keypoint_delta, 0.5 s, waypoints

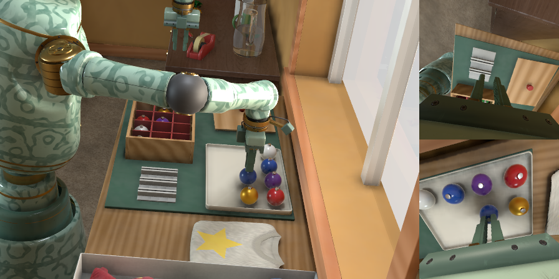R 193 927 1446, 0 100 0, 1 0 -100, 10. L -23 810 1946, 0 100 0, 100 0 1, 20. Base. Camera 1768, 5 51 86, 100 -9 0

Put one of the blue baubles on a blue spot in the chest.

R470429528499500497499500506 L500500500500501501500501500 B500500500
